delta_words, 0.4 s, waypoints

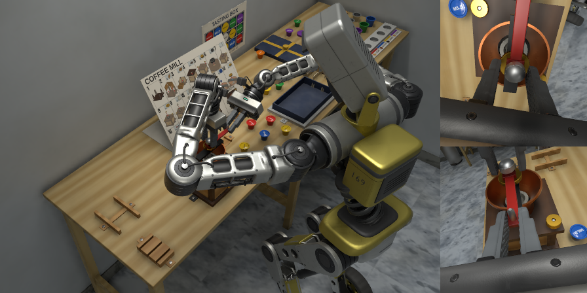R 28 950 1058, -58 41 -71, -77 0 64, 14. L -35 934 985, 1 100 0, 68 -1 -73, 32. Base. Camera 1140, 0 70 71, 100 0 0

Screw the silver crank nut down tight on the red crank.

R right 0 close 2 L right 0 tipnear 1 ccw 56 B500500500
